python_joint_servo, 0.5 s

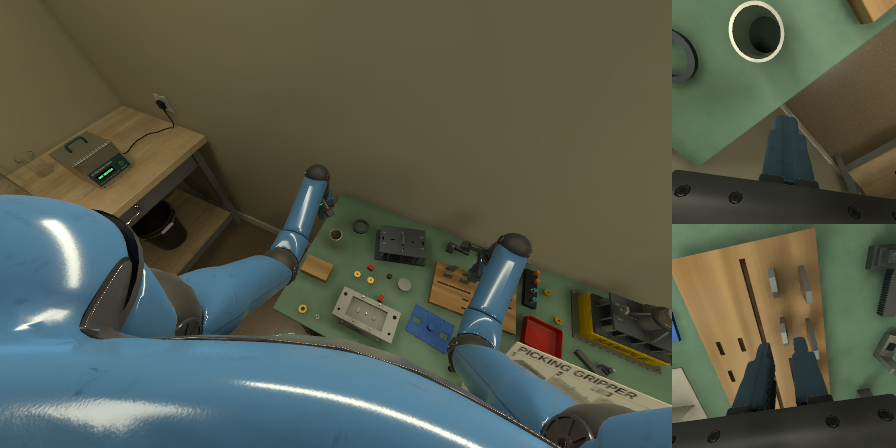R joints 19 15 84 0 -99 78, 502 -365 102, 0 0 -100, 99 -12 0, 21. L joints 0 26 71 0 -96 30, 592 216 119, 0 0 -100, -50 86 0, 0. Torso joints 841. Base. Camera 97 18 902, 51 14 -85, 27 -96 0
right.servo_j([0.339, 0.255, 1.471, -0.001, -1.722, 1.356])
right.gripper.move(0.021)
left.servo_j([0.000, 0.449, 1.232, -0.002, -1.676, 0.528])
left.gripper.move(0.000)
torso.move(0.841)
base.move(0.000, 0.000, 0.000)

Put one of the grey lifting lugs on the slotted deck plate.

right.servo_j([0.342, 0.258, 1.412, -0.001, -1.666, 1.352])
left.servo_j([0.000, 0.449, 1.231, -0.002, -1.676, 0.528])
